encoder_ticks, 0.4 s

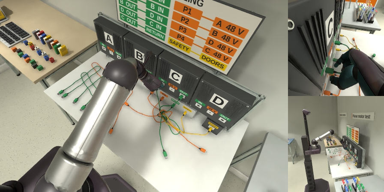R joints -8 65 23 69 104 -66 -9, 707 86 986, 53 0 -85, -12 -99 -7, 14, tips 13 27 124, 15 69 125, 6 44 67, -10 42 60, -22 40 54. Torso joints 825. Base. Camera 155 -194 1760, 46 32 -83, 60 -80 3
1960,2792,2306,2833,3229,1298,1950,14,13,27,124,15,69,125,6,44,67,-10,42,60,-22,40,54,825,0,0,2048

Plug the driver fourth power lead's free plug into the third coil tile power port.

1958,2682,2307,3060,3159,1358,2051,15,15,26,124,15,68,125,6,44,73,-10,40,64,-21,39,59,825,0,0,2048
